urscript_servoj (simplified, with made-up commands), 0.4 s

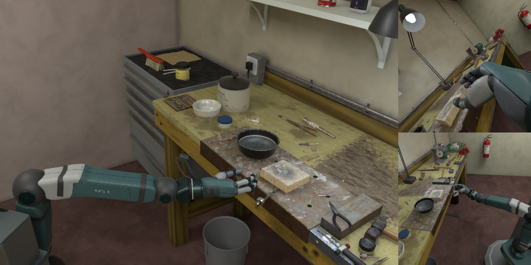R joints 68 -2 103 -12 84, 323 -554 989, 86 -52 -5, -51 -86 9, 37, tips 15 21 124, 24 73 126, 6 73 126. Torso joints 183. Camera -562 -684 1627, 83 26 -49, 30 -95 1
servoj([1.1843, -0.0397, 1.8059, -0.2134, 1.4654])
rq_move(156)
set_thumb([0.015, 0.021, 0.124])
set_index([0.024, 0.073, 0.126])
set_middle([0.006, 0.073, 0.126])
set_torso([0.183])

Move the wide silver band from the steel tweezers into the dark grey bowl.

servoj([1.2893, 0.0402, 1.9641, -0.5623, 1.6998])
set_thumb([0.015, 0.021, 0.125])
